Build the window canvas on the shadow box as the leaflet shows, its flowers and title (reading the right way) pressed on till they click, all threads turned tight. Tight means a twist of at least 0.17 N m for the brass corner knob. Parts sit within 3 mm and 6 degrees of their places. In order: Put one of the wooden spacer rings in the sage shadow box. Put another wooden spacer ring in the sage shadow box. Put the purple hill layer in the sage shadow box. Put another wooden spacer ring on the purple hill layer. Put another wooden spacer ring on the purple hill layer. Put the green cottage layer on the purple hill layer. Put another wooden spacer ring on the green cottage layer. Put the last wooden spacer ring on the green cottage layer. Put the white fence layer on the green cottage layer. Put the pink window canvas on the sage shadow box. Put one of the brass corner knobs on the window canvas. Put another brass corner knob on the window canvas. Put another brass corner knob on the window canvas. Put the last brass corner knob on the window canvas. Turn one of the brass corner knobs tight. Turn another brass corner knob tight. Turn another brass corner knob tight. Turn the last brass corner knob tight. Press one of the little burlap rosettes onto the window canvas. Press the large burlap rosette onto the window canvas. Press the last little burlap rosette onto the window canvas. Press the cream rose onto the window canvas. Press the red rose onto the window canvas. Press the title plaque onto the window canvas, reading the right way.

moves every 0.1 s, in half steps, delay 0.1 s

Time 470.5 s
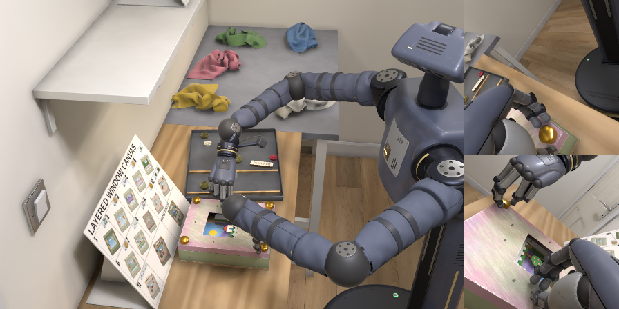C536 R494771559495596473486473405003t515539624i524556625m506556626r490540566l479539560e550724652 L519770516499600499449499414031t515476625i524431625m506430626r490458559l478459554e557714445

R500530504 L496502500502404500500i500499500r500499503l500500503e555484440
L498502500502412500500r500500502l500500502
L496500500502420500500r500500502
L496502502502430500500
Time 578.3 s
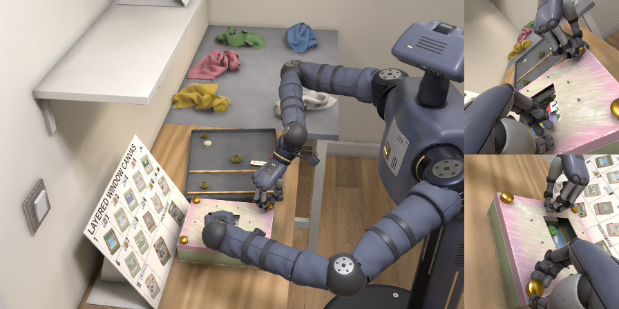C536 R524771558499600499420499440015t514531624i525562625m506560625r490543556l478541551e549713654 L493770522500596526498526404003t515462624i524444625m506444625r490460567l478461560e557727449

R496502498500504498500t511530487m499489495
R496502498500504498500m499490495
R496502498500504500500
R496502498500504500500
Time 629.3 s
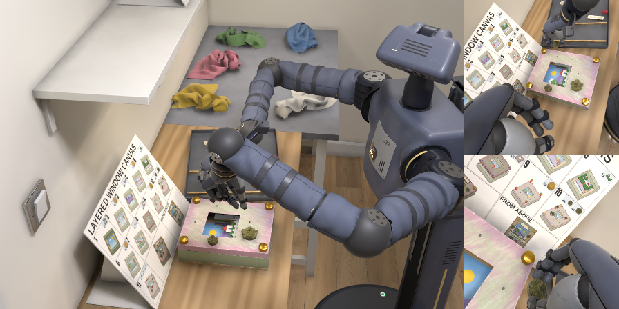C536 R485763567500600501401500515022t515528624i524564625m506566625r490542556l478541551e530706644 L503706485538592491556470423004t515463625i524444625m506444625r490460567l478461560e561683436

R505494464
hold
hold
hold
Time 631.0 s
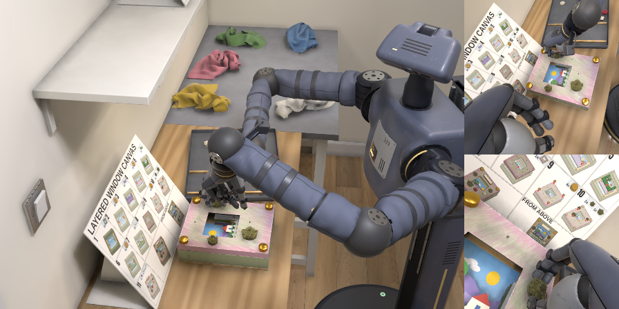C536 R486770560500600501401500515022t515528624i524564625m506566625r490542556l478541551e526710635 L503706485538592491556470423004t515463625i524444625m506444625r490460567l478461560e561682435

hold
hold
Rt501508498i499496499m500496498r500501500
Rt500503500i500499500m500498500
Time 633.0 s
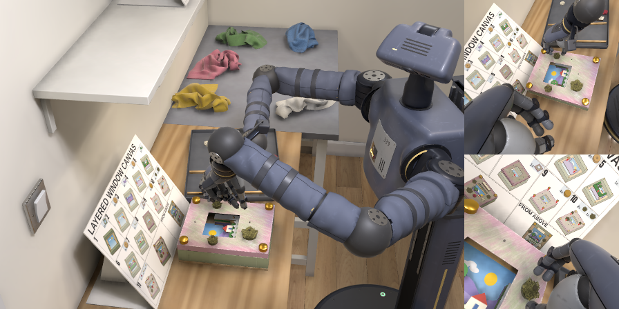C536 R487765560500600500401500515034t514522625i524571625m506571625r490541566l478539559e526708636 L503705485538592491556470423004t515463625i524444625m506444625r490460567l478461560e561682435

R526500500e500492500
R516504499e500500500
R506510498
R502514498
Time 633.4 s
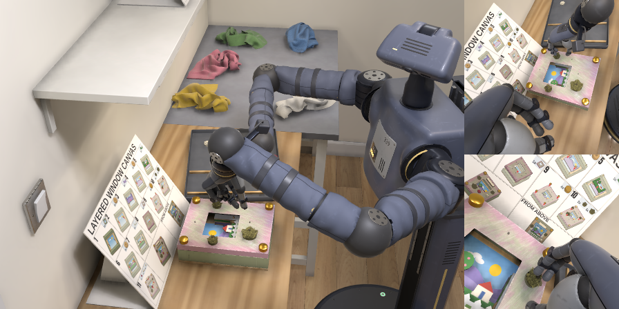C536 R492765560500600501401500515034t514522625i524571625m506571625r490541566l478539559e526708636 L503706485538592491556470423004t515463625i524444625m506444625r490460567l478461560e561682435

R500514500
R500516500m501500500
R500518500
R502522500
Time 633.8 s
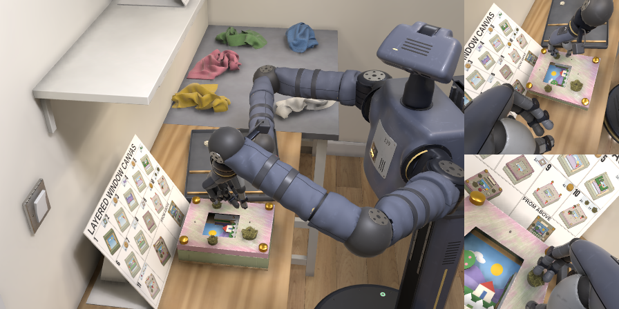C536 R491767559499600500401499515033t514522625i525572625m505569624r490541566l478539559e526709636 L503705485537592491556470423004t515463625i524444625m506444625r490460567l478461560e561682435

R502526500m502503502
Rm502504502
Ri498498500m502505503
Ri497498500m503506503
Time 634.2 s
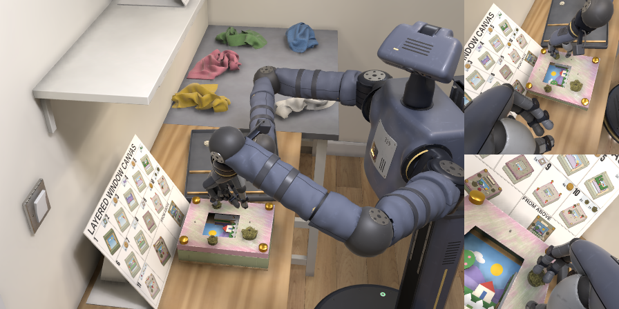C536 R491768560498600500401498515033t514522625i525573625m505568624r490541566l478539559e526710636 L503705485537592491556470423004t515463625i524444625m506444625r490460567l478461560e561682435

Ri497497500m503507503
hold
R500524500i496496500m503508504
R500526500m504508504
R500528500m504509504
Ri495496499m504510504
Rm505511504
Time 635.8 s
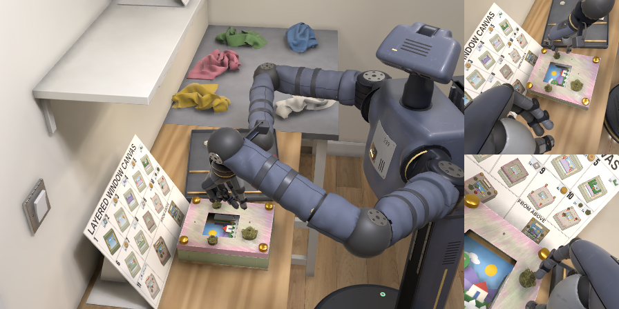C536 R491763562500600501401500515038t514522625i520567625m511582628r490541566l478539559e527708638 L503706484538592491556470423004t515463625i524444625m506444625r490460567l478461560e561682435

R482520613i503504501e555498594
R481526627m498496499e569504599
R479524627e575502594
R479526627e578498584
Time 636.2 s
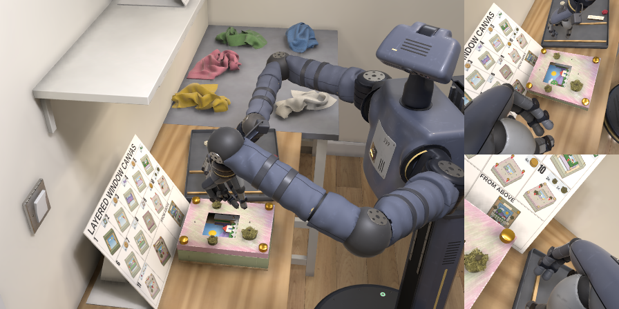C536 R487767586500600500401500515035t514522625i523572626m506572626r490541566l478539559e538707656 L503705485538592491556470423004t515463625i524444625m506444625r490460567l478461560e561683435

R479526627
R479526627
R479524627
R479526627
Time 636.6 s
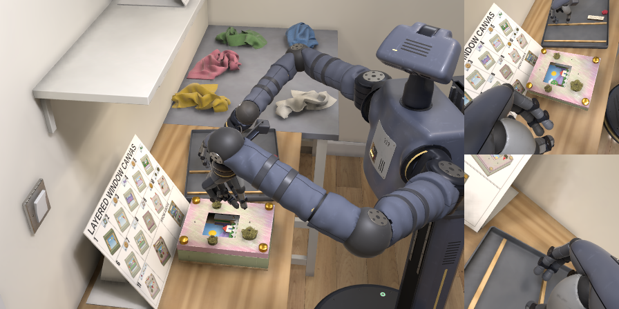C536 R483772613500600500401500515035t514522625i523572626m506572625r490541566l478539559e554707671 L503705485538592491556470423004t515463625i524444625m506444625r490460567l478461560e561683436

R479526627
R479526627e552492528
R479524627e539492519
R479524623e531494514
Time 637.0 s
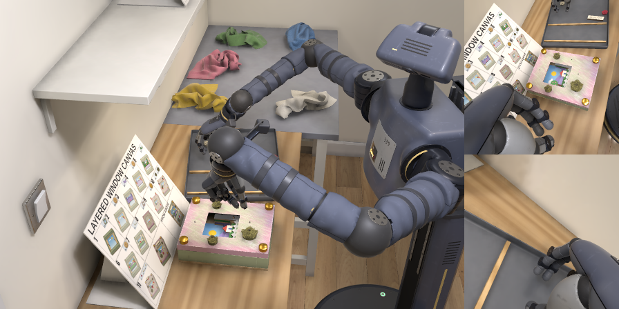C536 R478778640500600500401500515035t514522625i523572626m506572625r490541566l478539559e567707679 L503705485538592491556470423004t515463625i524444625m506444625r490460567l478461560e561682435

R481524615
R485518591
R489512563
R493506534
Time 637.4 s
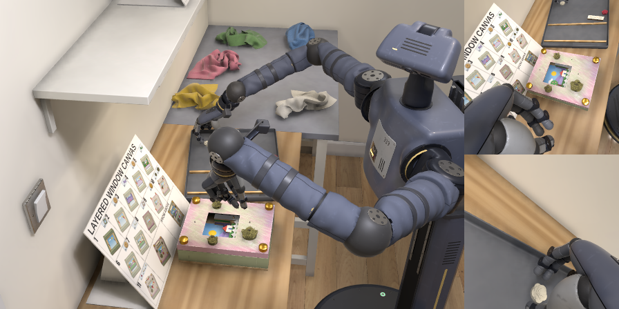C536 R475782662500600500401500515035t514522625i523572626m506572625r490541566l478539559e572706681 L503705485538592491556470423004t515463625i524444625m506444625r490460567l478461560e561682435

hold
hold
hold
hold
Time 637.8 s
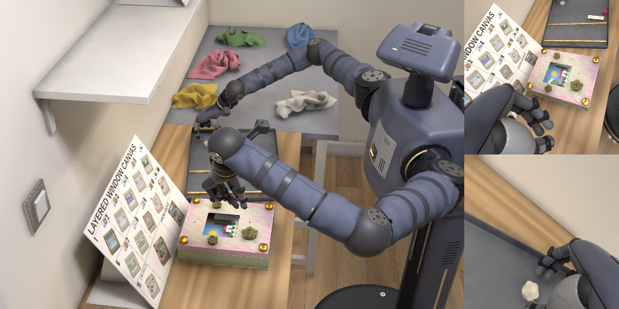C536 R474783665500600500401500515035t514522625i523572626m506572625r490541566l478539559e572706681 L503705485538592491556470423004t515463625i524444625m506444625r490460567l478461560e561682435

R500506500
R500512498
R500516498
R500518500
R500516500
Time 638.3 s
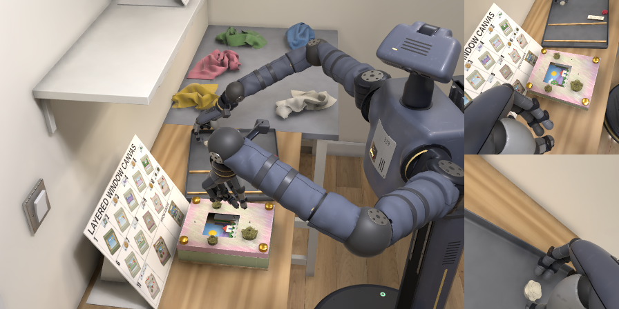C536 R474785665500600500401500515035t514522625i523572626m506572625r490541566l478539559e571707680 L503705485538592491556470423004t515463625i524444625m506444625r490460567l478461560e561682435

R500510500
R500504500
hold
hold
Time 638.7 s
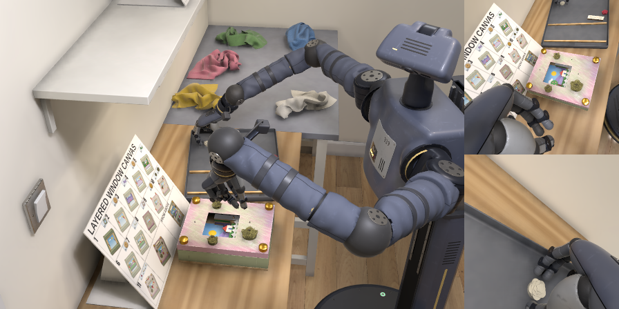C536 R474787665500600500401500515035t514522625i523572626m506572625r490541566l478539559e570708680 L503705485538592491556470423004t515463625i524444625m506444625r490460567l478461560e561682435

Rt501505500i500495500m500495500
Rt501506500i500489500m500489500
Rt500506500i500494500m500495500
Rt500506500i500494500m500494500
Rt500504499i500499499m500498499
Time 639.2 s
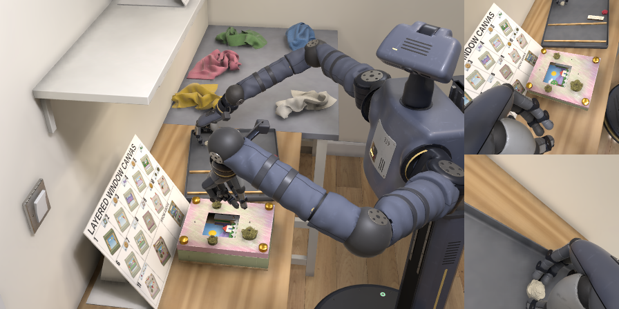C536 R474787665500600500401500515023t515526625i524564626m506565626r490541566l478539559e570708680 L503705485538592491556470423004t515463625i524444625m506444625r490460567l478461560e561682435

Rt501508498i500496499m500496498r500500498l501500499
Rt501511496i499496498m500495497r500500497l501500497
Rt501510497
Rt501510497i499494498m500494498r500500497l501500497
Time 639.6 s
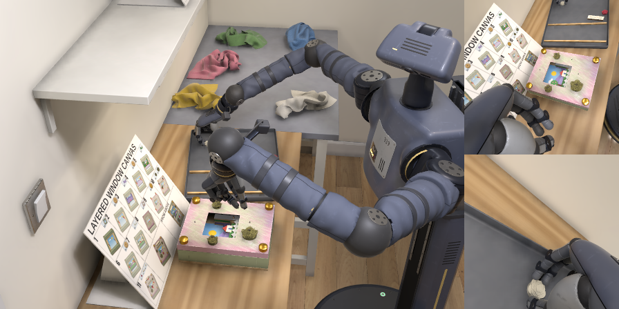C536 R474787665500600500401500515021t515528624i524563625m506564625r490541564l479539557e570708680 L503705485538592491556470423004t515463625i524444625m506444625r490460567l478461560e561682435

Ri499494499r500500497
Rl500500498
R500498498r500500497l500500498
R502490494
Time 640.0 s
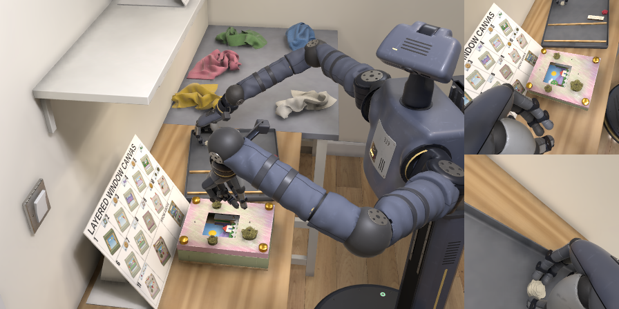C536 R474787665500600500401500515020t515528624i524563625m506564625r490540561l479539555e570708680 L503705485538592491556470423004t515463625i524444625m506444625r490460567l478461560e561682435

R505482484r500501497l500501498
R511480459
R517480429498498500500
R525478402r499501499l500501499
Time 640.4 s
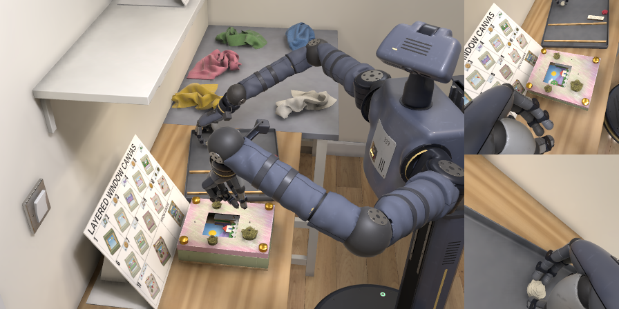C536 R476784659500600500401500515020t515528624i524563625m506564625r490541557l479540552e571707681 L503705485538592491556470423004t515463625i524444625m506444625r490460567l478461560e561682435

R531476386500500500500
R533474378e473500488
R531472376r500501499l500501499e463498483
R531474376e455500479
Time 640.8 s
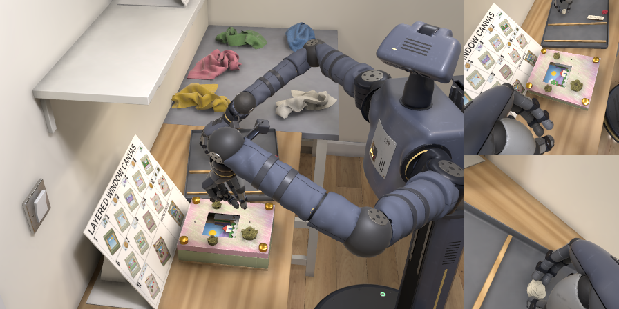C536 R482778635500600500401500515020t515528624i523563625m506564625r490542557l478541552e569707680 L503705485538592491556470423004t515463625i524444625m506444625r490460567l478461560e561682435

R533476376e444500470
R533474376
R533472376
R531474376
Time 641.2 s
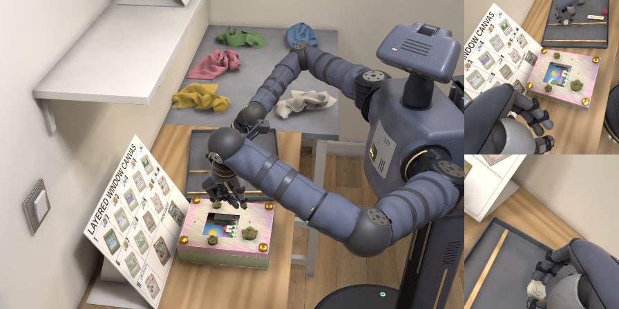C536 R489773608500600500401500515020t515528624i523563625m506564625r490543556l478542551e558707673 L503706485538592491556470423004t515463625i524444625m506444625r490460567l478461560e561682435

R531474376
R533474376e420498422
R533474378
R531474382
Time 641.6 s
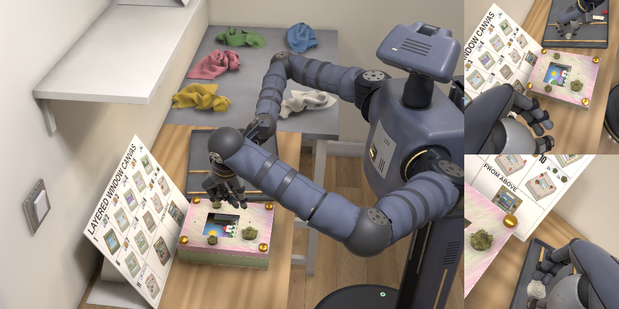C536 R496767582500600500401500515020t515528624i523563625m506564625r490543556l478542551e541708659 L503705485538592491556470423004t515463625i524444625m506444625r490460567l478461560e561682435

R530476388
R525480412e454496414
R517486437e470494440
R508494469e486498471
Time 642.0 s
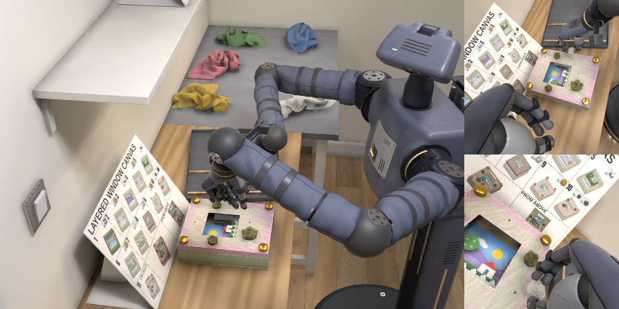C536 R501762560500600500401500515020t515528624i523563625m506564625r490543556l478542551e528708639 L503706485538592491556470423004t515463625i524444625m506444625r490460567l478461560e561682435

R503498490e495498488
hold
hold
R500510500
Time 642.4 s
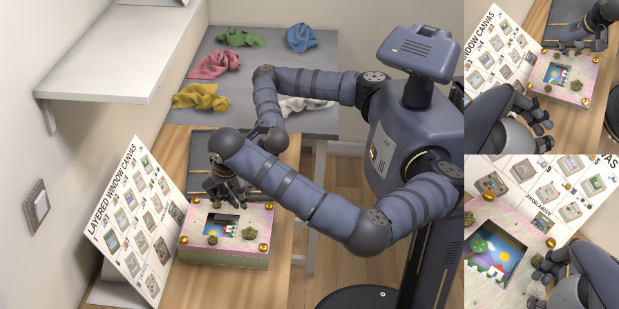C536 R502762558500600500401500515020t515528624i523563625m506564625r490543556l478542551e525708635 L503706485538592491556470423004t515463625i524444625m506444625r490460567l478461560e561683436

R500522500
R500530500
R500528500
R500522500
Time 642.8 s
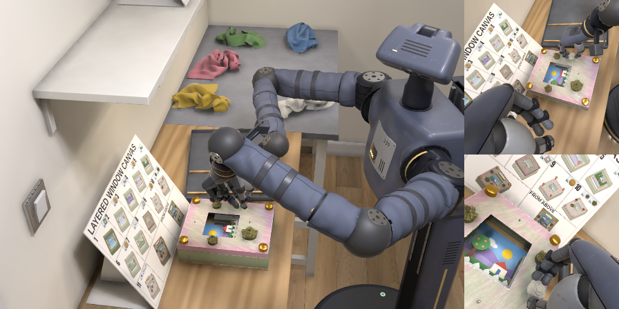C536 R502767558500600500401500514020t515528624i523563625m506564625r490543556l478542551e526710635 L503705485538592491556470423004t515463625i524444625m506444625r490460567l478461560e561683436

R500514500
R500508500
R500506500
R500506500
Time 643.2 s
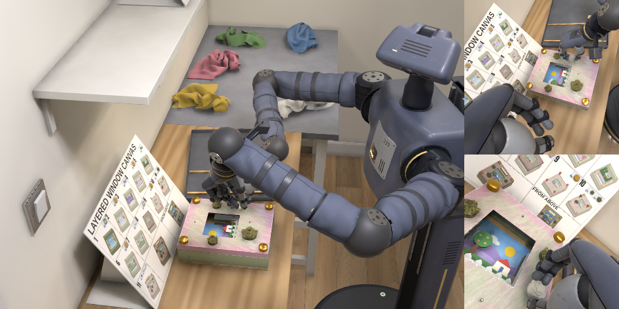C536 R502770558500600500401500514020t515528624i523563625m506564625r490543556l478542551e526712635 L503705485538592491556470423004t515463625i524444625m506444625r490460567l478461560e561683436

hold
R500502500
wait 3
Rt500505499i500497499m500497499
Rt499500500i500499500m500499500
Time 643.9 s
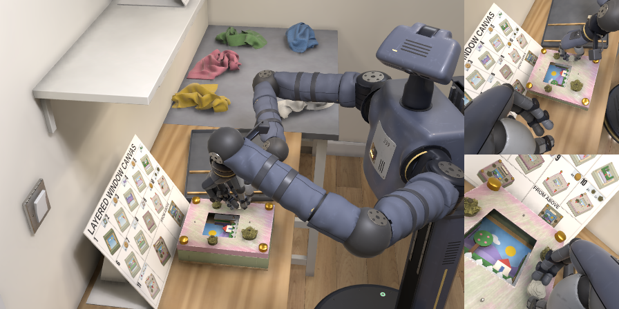C536 R501770558500600500401500514020t515528624i523563625m506564625r490543556l478542551e526712635 L503705485538592491556470423004t515463625i524444625m506444625r490460567l478461560e561683436

Rt500499500i500502500m500502500
Rt500498500i500503500m500503500
Rt501497500i500504500m500504500
Rt500495500i500507500m500505500r500499502l500499501
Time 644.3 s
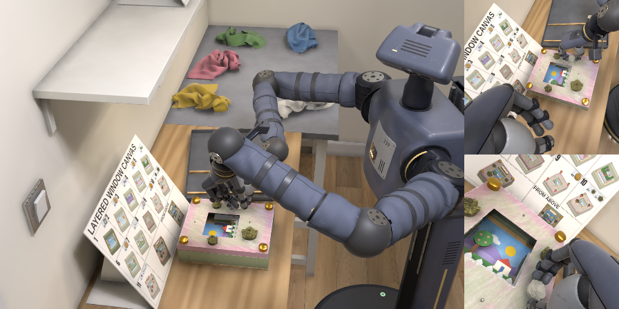C536 R501770558500600500401500514024t515526624i524564626m506566625r490543556l478542551e526712635 L503706485538592491556470423004t515463625i524444625m506444625r490460567l478461560e561683436

Rt500497500r500497503l501497503
Rr500498506l500499504
Rr500499504l500499503
Rr500500503l501499505
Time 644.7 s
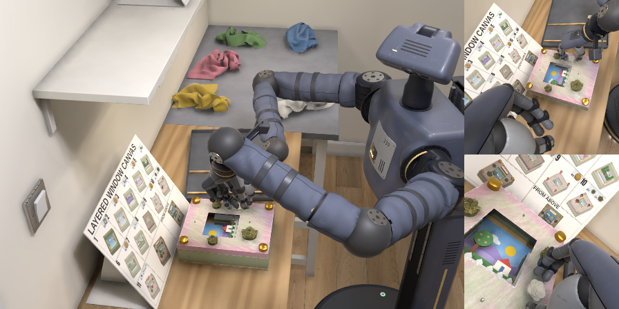C536 R501770558500600500401500514034t515522624i524571626m506571625r490540559l478540554e526712635 L503705485538592491556470423004t515463625i524444625m506444625r490460567l478461560e561683436

R500496502r500500502
R502488502r500500502l501500504
R502480500r500500502l500500502
R500480500r500500502
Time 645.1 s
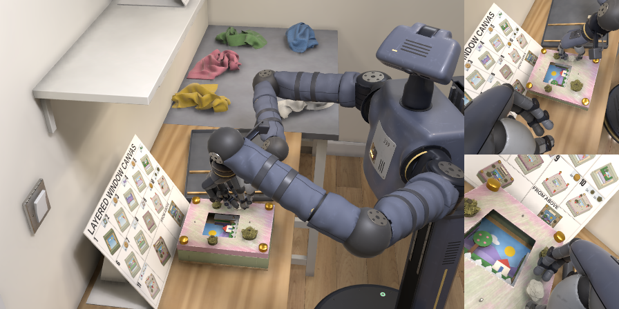C536 R502769558500600500401500514034t515522624i524571626m506571625r490540563l479539558e526712635 L503706485538592491556470423004t515463625i524444625m506444625r490460567l478461560e561683436

R506486498r500500502
R518492499
R526498498
R528500498e498496494
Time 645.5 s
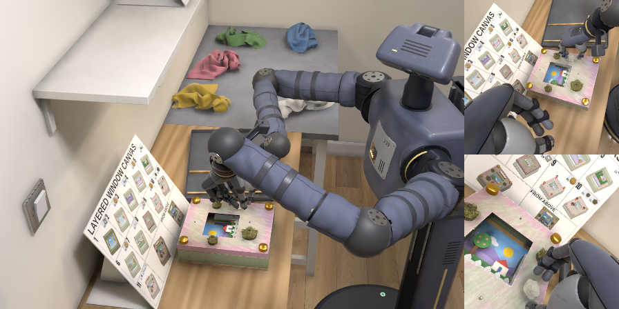C536 R503766558500600500401500515034t515522624i524571626m506571625r490540566l479539560e526711635 L503706485538592491556470423004t515463625i524444625m506444625r490460567l478461560e561683436

R522502498
R512506499
R504514498
R500514500
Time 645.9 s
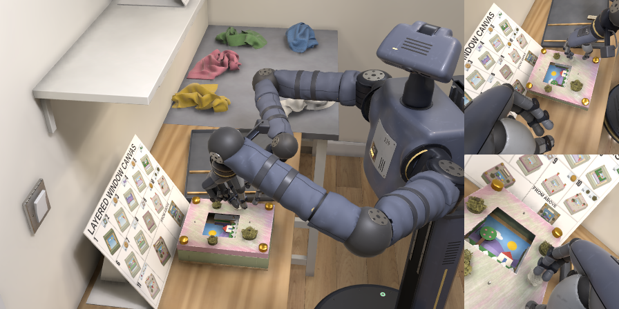C536 R508767557500600500401500515034t515522624i524571626m506571625r490540566l479539560e525711634 L503705485538592491556470423004t515463625i524444625m506444625r490460567l478461560e561682435

R500516500
R502522500
R502526500
R502530502m500502501
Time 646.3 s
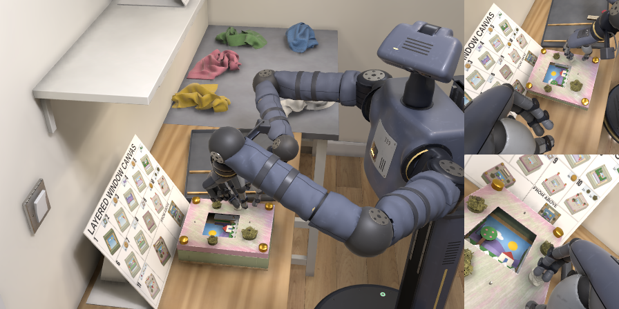C536 R507768557498600500401498515033t515522624i523570625m506570624r490540566l479539560e526712634 L503705485537592491556470423004t515463625i524444625m506444625r490460567l478461560e561682435

R502530500i501503501m500503501
hold
R502530500m500504502
Ri501504502m500505502
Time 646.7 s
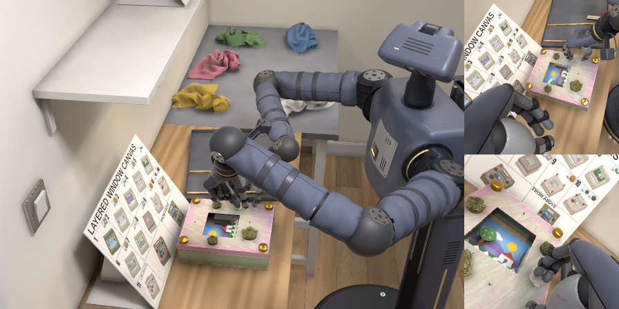C536 R507768557496600499401496515032t515522624i523569624m506569624r490540566l479539560e526712634 L503705485537592491556470423004t515463625i524444625m506444625r490460567l478461560e561682435

hold
R504522500i502506502m500507503
R502510500
R500496502i502506502m500507503
R498484500m500506502
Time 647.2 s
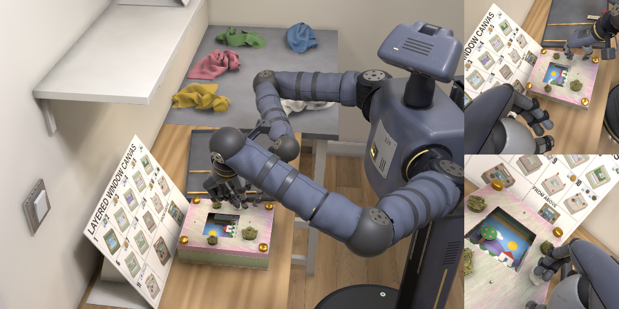C536 R508768557498600500401498515035t515522624i524572625m506571625r490540566l479539560e526712634 L503705485537592491556470423004t515463625i524444625m506444625r490460567l478461560e561682435

R501478510500504496500i500501500
R510480529500512498500i499497499m500498499
R518494555500522500500m500496498e513492535
R524510584500532500500i499498499m500496498e524500552
